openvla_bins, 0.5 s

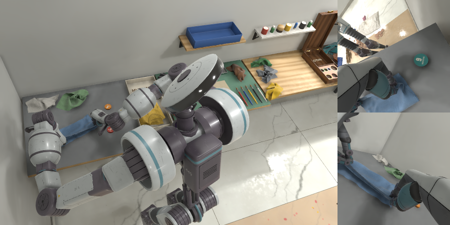R -441 69 1792, -29 43 86, -62 -76 17, 0, tips 21 53 152, 31 65 156, 6 55 151. L -636 149 1696, -22 5 97, -57 -81 -9, 0, tips 18 -50 153, 30 -61 154, 6 -58 153. Base. Camera 1531, 10 -61 -78

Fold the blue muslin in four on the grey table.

128 128 128 128 128 128 0 128 128 128 128 128 128 128 128 128 128 128 128 128 128 128 69 125 170 140 129 91 136 127 102 133 128 128 128
